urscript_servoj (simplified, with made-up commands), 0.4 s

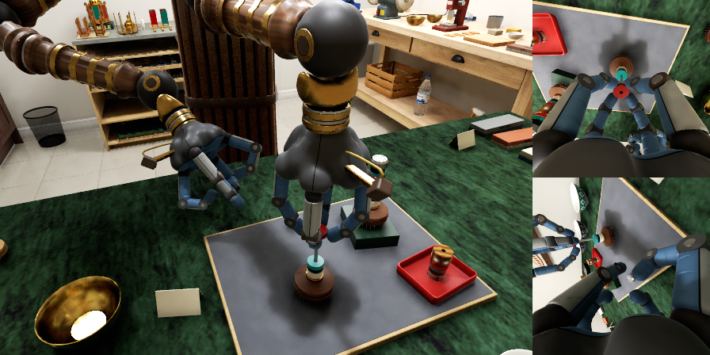R joints 33 71 -111 105 22 -36 -81, 721 107 123, 53 59 -62, -80 11 -58, 15, tips 0 0 178, 35 0 132, 0 34 132, -34 0 132. L joints -30 76 85 63 -76 -88 130, 851 251 161, 0 0 -100, 96 -29 0, 26, tips 0 23 178, 23 0 178, 0 -23 178, -23 0 178. Torso joints 420. Base. Camera 1256 190 527, -83 -4 -55, -2 100 -3
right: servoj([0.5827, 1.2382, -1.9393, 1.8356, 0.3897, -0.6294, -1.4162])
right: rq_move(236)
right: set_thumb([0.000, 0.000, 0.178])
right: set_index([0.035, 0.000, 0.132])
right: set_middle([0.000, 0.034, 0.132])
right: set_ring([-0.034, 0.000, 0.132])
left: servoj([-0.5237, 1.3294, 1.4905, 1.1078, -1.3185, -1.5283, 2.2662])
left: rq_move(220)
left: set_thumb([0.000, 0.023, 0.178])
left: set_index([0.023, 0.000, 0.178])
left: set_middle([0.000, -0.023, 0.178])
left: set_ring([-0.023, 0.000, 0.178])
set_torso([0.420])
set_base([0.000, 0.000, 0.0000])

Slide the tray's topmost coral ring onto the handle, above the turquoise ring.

right: servoj([0.5823, 1.2390, -1.9390, 1.8352, 0.3909, -0.6291, -1.4163])
left: servoj([-0.5181, 1.3160, 1.5032, 1.0908, -1.3117, -1.5063, 2.2734])
left: rq_move(240)
left: set_thumb([0.000, 0.019, 0.176])
left: set_index([0.017, 0.000, 0.175])
left: set_middle([0.000, -0.019, 0.177])
left: set_ring([-0.017, 0.001, 0.175])
set_base([0.000, 0.000, -0.0004])
